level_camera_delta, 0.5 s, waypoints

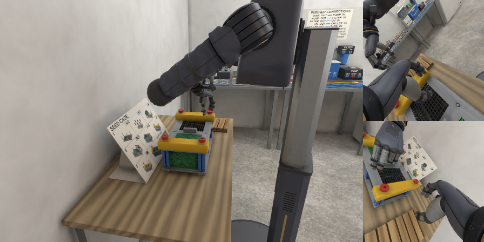R 128 373 1325, -15 99 -7, -90 -17 -39, 49, tips 15 15 124, 23 79 125, 6 79 126, -10 40 66, -22 39 60. L 124 424 1110, 4 100 7, -62 8 -78, 51, tips 15 -14 125, 24 -79 126, 6 -80 125, -10 -41 61, -22 -39 57. Base. Camera 647, -1 40 92, 100 3 0

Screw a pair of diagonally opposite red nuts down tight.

R410529445509432490501t500499500i500500500m500500500r500500500l501500499 L460498310493468503501t500500500i500499500m500500500r500501504l501500502 B500500500
